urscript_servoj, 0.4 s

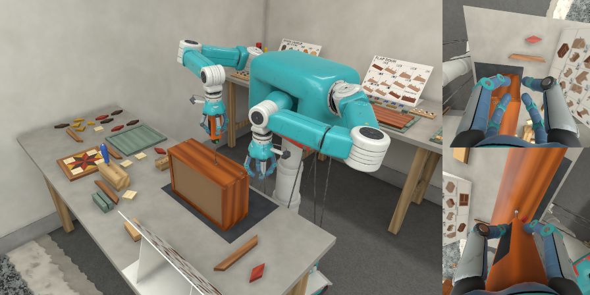R joints 100 32 -76 96 103 -88 -83, 397 -23 395, 0 0 -100, -98 21 0, 35, tips 0 -23 122, 24 0 122, 0 25 123, -24 0 122. L joints 71 65 -58 121 -87 95 133, 383 242 350, 1 0 -100, 46 89 1, 30, tips 0 22 123, 21 0 123, 0 -21 123, -21 0 123. Torso joints 626. Base. Camera 922 893 967, -44 -73 -52, -85 53 -2
servoj([1.7413, 0.5511, -1.3322, 1.6812, 1.8043, -1.5327, -1.4478]) # right
rq_move(185) # right
set_thumb([0.000, -0.023, 0.122]) # right
set_index([0.024, 0.000, 0.122]) # right
set_middle([0.000, 0.025, 0.123]) # right
set_ring([-0.024, 0.000, 0.122]) # right
servoj([1.2318, 1.1377, -1.0209, 2.1177, -1.5216, 1.6516, 2.3289]) # left
rq_move(195) # left
set_thumb([0.000, 0.022, 0.123]) # left
set_index([0.021, 0.000, 0.123]) # left
set_middle([0.000, -0.021, 0.123]) # left
set_ring([-0.021, 0.000, 0.123]) # left
set_torso([0.626])
set_base([0.000, 0.000, 0.0000])

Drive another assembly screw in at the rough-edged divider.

servoj([1.7257, 0.5516, -1.3450, 1.6888, 1.7883, -1.5152, -1.4239]) # right
rq_move(215) # right
set_thumb([0.000, 0.009, 0.098]) # right
set_index([-0.020, -0.001, 0.084]) # right
set_middle([0.000, -0.021, 0.084]) # right
set_ring([0.021, -0.001, 0.083]) # right
servoj([1.2323, 1.1363, -1.0213, 2.1132, -1.5214, 1.6521, 2.3258]) # left
set_ring([-0.022, 0.000, 0.123]) # left
set_base([0.000, 0.000, -0.0001])
